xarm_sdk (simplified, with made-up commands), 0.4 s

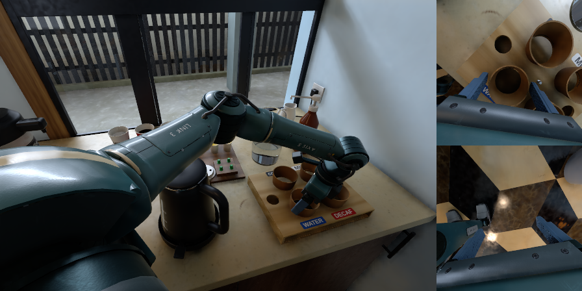R 91 -360 488, 0 -1 -100, 2 -100 1, 110. L 547 152 935, -1 25 -97, 100 5 0, 88. Base. Head 44 37. Camera 92 60 1423, 58 56 -60, 69 -72 0
right.set_servo_cartesian([91.0, -359.8, 487.8, 179.2, -0.1, 1.1])
right.set_gripper_position(850)
left.set_servo_cartesian([546.8, 152.2, 935.2, 180.0, -14.7, 93.1])
left.set_gripper_position(679)
base.move(0.0, 0.0, 0.0)
head.move(44.0, 36.6)

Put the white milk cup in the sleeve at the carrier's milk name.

right.set_servo_cartesian([90.9, -359.4, 487.5, 179.2, -0.1, 1.1])
left.set_servo_cartesian([547.1, 152.4, 942.3, 179.9, -14.7, 93.0])
left.set_gripper_position(701)
base.move(0.0, -0.1, 0.0)
